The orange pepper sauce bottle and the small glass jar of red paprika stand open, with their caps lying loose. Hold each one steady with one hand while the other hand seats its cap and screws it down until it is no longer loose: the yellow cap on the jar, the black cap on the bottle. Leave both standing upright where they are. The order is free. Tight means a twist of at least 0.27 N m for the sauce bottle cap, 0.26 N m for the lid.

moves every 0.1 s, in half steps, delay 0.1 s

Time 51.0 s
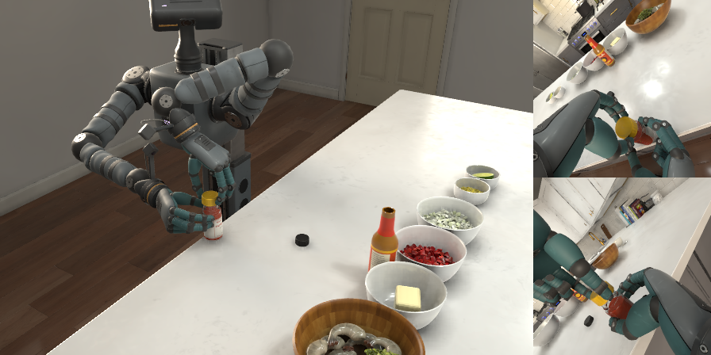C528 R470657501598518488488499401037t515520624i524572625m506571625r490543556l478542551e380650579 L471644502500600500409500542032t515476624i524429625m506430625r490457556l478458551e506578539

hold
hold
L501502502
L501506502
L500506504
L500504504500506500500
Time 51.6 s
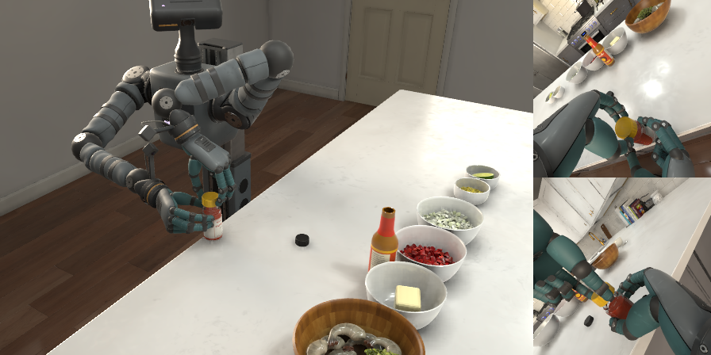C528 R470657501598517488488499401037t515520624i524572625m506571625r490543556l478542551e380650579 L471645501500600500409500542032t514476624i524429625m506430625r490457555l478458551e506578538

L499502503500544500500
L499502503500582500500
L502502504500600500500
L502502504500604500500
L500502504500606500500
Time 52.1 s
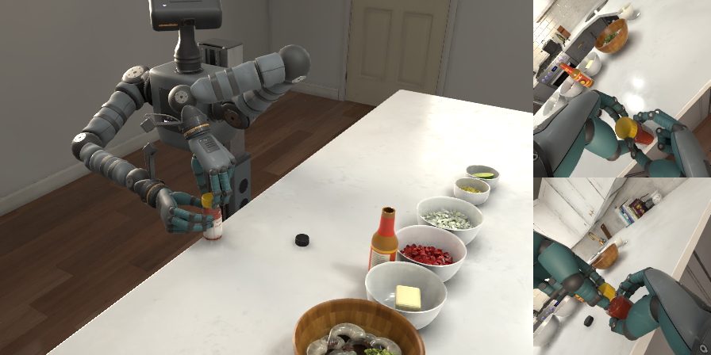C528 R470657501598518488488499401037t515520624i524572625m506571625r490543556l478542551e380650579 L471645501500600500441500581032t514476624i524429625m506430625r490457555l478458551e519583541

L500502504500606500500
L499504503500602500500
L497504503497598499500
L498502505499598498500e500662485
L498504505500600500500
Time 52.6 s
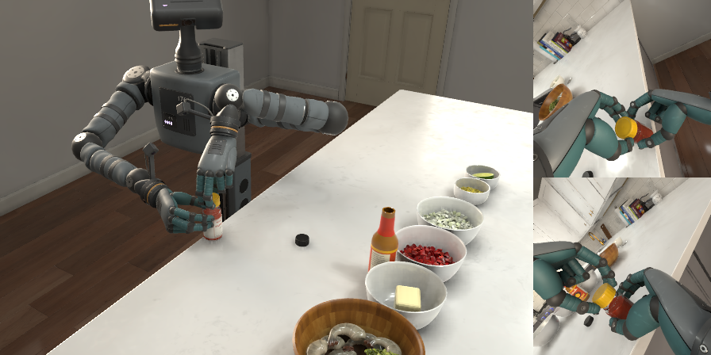C528 R470657501598518488488499401037t515520624i524571625m506571625r490543556l478542551e380650579 L471646501500600500532500595032t515476624i524429625m506430625r490457555l478458551e540621543

L500504504500602500500t502484496m500507498
L500504504499604498500e499498498
L500504504500592500500
L500504504500572500500
L502504504500558500500e512394514
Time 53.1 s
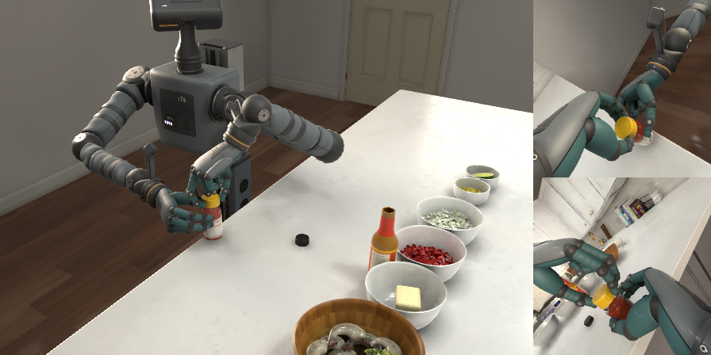C528 R470657501598517488488499401037t515519624i524571625m506571625r490543556l478542551e380650579 L471646501500600500595500533032t515476624i524429625m506430625r490457555l478458551e538631542

L502504504500554500500e498378512
L502504504500562500500
L500504504500570500500
L499504503500568500500
L499504503500542500500
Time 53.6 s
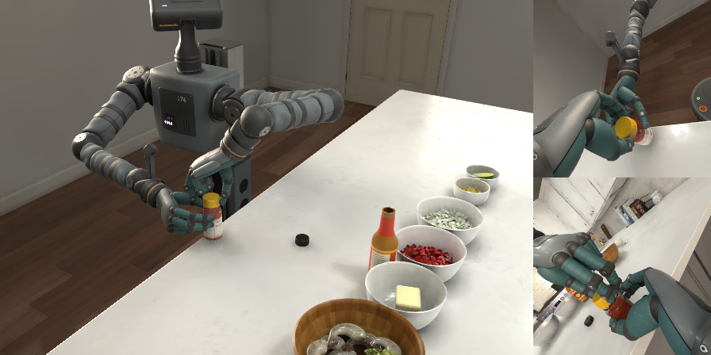C528 R470657501598517488488499401037t515519624i524571625m506571625r490543556l478542551e380650579 L471646501500600499597500475032t515476624i524429625m506430625r490457555l478458551e535605542

hold
hold
hold
Rt501522495i499490498m500491497 L499502509t501488498i499506499m500505499
Rt503533491i498485496m500486495 L500500511t500497500i500502500m500501500
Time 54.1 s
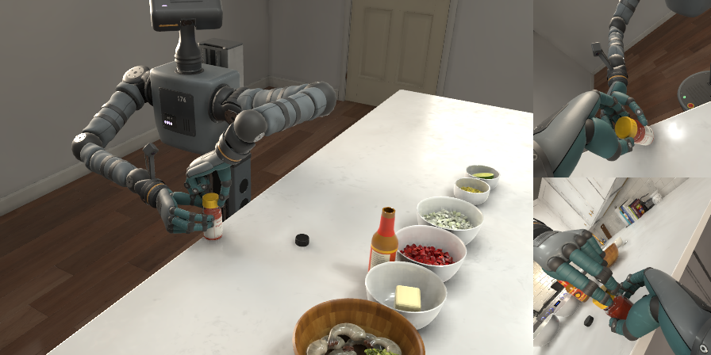C528 R470657501598518488488499401037t515519624i524571625m506571625r490543556l478542551e380650579 L471646501499600499591500458032t515476624i524429625m506430625r490457555l478458551e531602539

Rt503535489i498484495m500485494 L499500509502498499500t500501500i500499500m500499500
Ri498483495m499484494 L499502507502492499500t500501500i500498500m500498500
Rt503535488 L500502506502466499500t501501500i500497500m500498500
L500500506500436500500t501501500i500497500m500497500e542558524
L500500506500420500500t501505500i500495500m500494500r500501502l500501501e542600519
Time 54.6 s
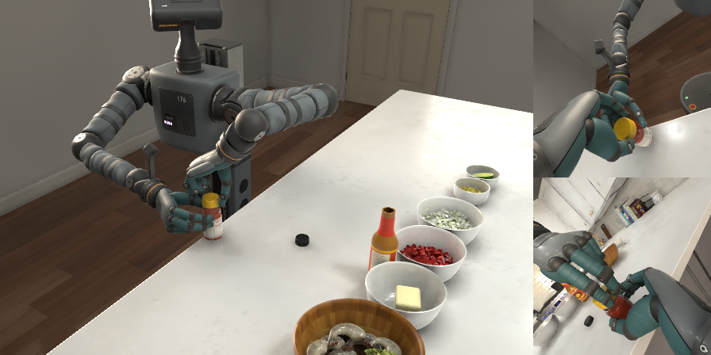C528 R470657501598517488488500401036t515520624i524570625m506570625r490543556l478542551e380650579 L471646502500600500595500469037t514480624i523427625m506428625r490457555l478458551e534604541

L497500503500416500500m500494500r500502504l500501503
Re501494497 L494498502500414500500r500503505l501502506e496620491
L496498500499406498500m500499500r500501506
L501500502499396498500r500501504l501500502
L501496502500396500500l500500502
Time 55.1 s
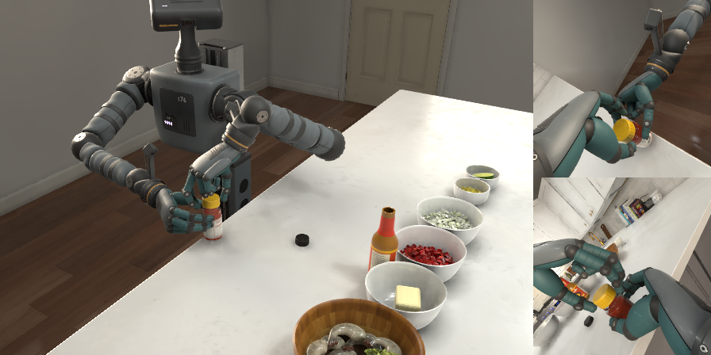C528 R470657501598517488488500401036t515520624i524571625m506571625r490543556l478542551e380650579 L470646502501600500588499547047t515484624i523422625m506422625r490460561l478461556e539632542

L500498500501402502500r500500502
L500498500500404500500r500500502
L500498500500404500500r500500502l500500502
L501498502501400502500r500500502e449338501
L499498503499396503500
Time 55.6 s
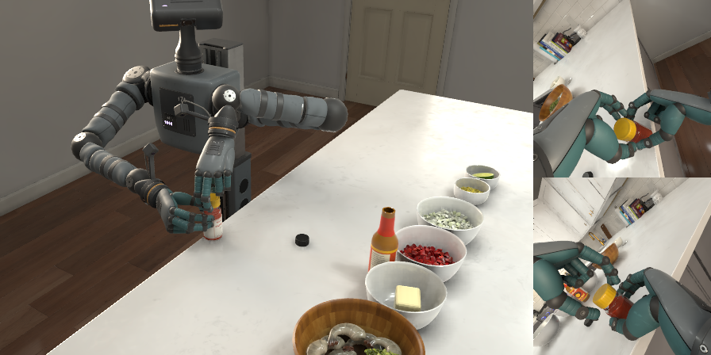C528 R470657501598517488488500401036t515520624i524571625m506571625r490543556l478542551e380650579 L471646501501600500514500599047t515484624i523422625m506422625r490460565l478461558e538608544

L498498501498422501500l501500501
L498498501498464501500
hold
hold
Lt500499500
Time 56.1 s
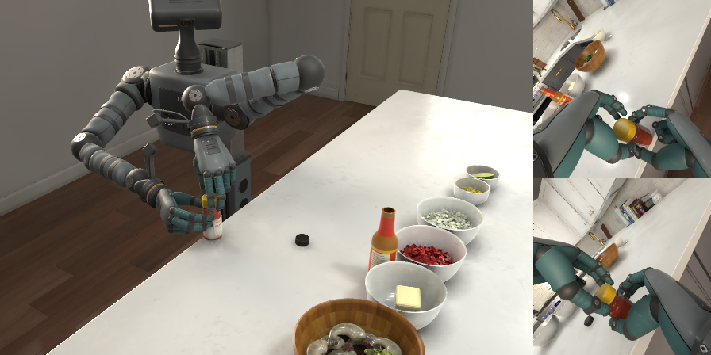C528 R470657501598517488488500401036t515520624i524571625m506571625r490543556l478542551e380650579 L470646501500600500460500592047t515484624i523422625m506422625r490460566l479461560e525588543

Lt500494500i500506500m500506500
Lt500488500i500512500m500511500
Lt500488500i500512500m501512500
Lt500497499i500501499m500501499
Lt501484495i499504498m500505497r500500498l500500498
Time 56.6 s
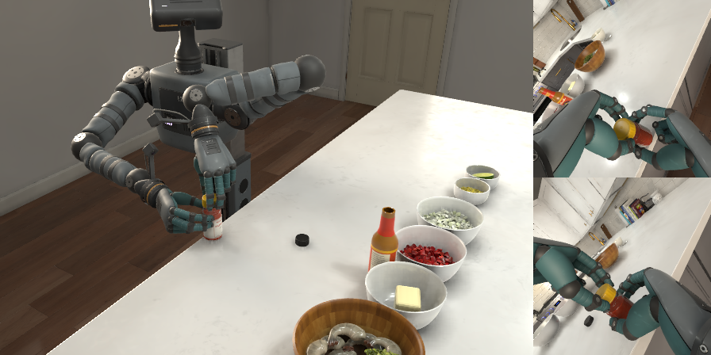C528 R470657501598517488488500401036t515520624i524571625m506571625r490543556l478542551e380650579 L470646501500600500461500592033t515478625i524431626m506430626r490460566l479461560e525588543

Lt502471490i498510496m499511495r500500497
Lt503468489i498514496m500514495l501500497
Lt503468489i498516496m500516494r500500497
L499498503500522500500m500517494r500500497l501500498
L500498504500558500500r500500497l500500498
